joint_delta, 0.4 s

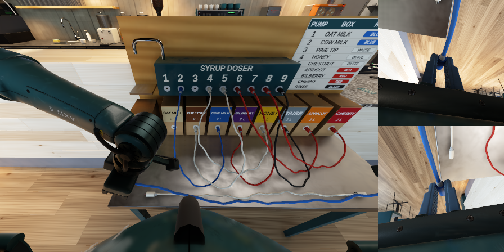R joints 105 113 -98 130 -121 103 -86, 249 -558 976, 5 -50 -86, 99 12 -1, 14. L joints 115 26 -107 138 -74 99 9, 265 172 977, 7 48 -87, -99 12 -1, 15. Torso joints 366. Base. Head 0 41. Camera 113 0 1302, 75 0 -66, 0 -100 0

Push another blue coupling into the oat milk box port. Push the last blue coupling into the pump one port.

R460460614482558531459486 L572505528473554519402486 T496 B500500500
